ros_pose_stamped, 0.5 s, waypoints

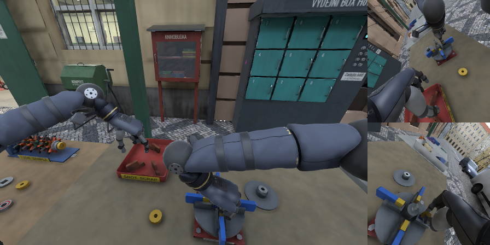R 396 10 935, 2 -6 -100, 19 -98 6, 0, tips 16 37 124, 16 58 125, 7 45 63, -10 43 55, -22 42 51. L 451 330 1012, 0 0 -100, -34 94 -1, 44, tips 15 -6 124, 15 -87 125, 6 -43 74, -10 -40 66, -21 -39 60. Base. Camera 136 31 1342, 82 30 -48, 34 -94 0
right_pose: {position: {x: 0.3957, y: 0.0101, z: 0.9354}, orientation: {x: 0.995, y: 0.098, z: 0.006, w: 0.031}}
right_gripper: {position: 0.0000}
right_thumb: {thumb_x: 0.0155, thumb_y: 0.0371, thumb_z: 0.1241}
right_index: {index_x: 0.0159, index_y: 0.0578, index_z: 0.1248}
right_middle: {middle_x: 0.0066, middle_y: 0.0453, middle_z: 0.0632}
right_ring: {ring_x: -0.0103, ring_y: 0.0427, ring_z: 0.0554}
right_little: {little_x: -0.0221, little_y: 0.0421, little_z: 0.0505}
left_pose: {position: {x: 0.4512, y: 0.3299, z: 1.0119}, orientation: {x: -0.170, y: 0.985, z: -0.003, w: 0.002}}
left_gripper: {position: 0.0439}
left_thumb: {thumb_x: 0.0147, thumb_y: -0.0063, thumb_z: 0.1243}
left_index: {index_x: 0.0150, index_y: -0.0871, index_z: 0.1254}
left_middle: {middle_x: 0.0062, middle_y: -0.0433, middle_z: 0.0738}
left_ring: {ring_x: -0.0098, ring_y: -0.0401, ring_z: 0.0659}
left_little: {little_x: -0.0215, little_y: -0.0389, little_z: 0.0597}
base: {forward: 0.0000, left: 0.0000, turn_left: 0.000}

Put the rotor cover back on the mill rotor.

right_pose: {position: {x: 0.3936, y: 0.0101, z: 0.9233}, orientation: {x: 0.995, y: 0.098, z: 0.006, w: 0.031}}
right_thumb: {thumb_x: 0.0194, thumb_y: 0.0642, thumb_z: 0.1120}
right_index: {index_x: 0.0209, index_y: 0.0329, index_z: 0.1128}
right_ring: {ring_x: -0.0106, ring_y: 0.0422, ring_z: 0.0558}
right_little: {little_x: -0.0217, little_y: 0.0421, little_z: 0.0504}
left_pose: {position: {x: 0.4511, y: 0.3301, z: 1.0114}, orientation: {x: -0.170, y: 0.985, z: -0.003, w: 0.002}}
left_gripper: {position: 0.0440}
left_thumb: {thumb_x: 0.0148, thumb_y: -0.0059, thumb_z: 0.1244}
left_index: {index_x: 0.0147, index_y: -0.0876, index_z: 0.1254}
left_middle: {middle_x: 0.0062, middle_y: -0.0431, middle_z: 0.0737}
left_ring: {ring_x: -0.0098, ring_y: -0.0402, ring_z: 0.0657}
left_little: {little_x: -0.0211, little_y: -0.0390, little_z: 0.0591}
base: {forward: 0.0001, left: 0.0000, turn_left: 0.000}
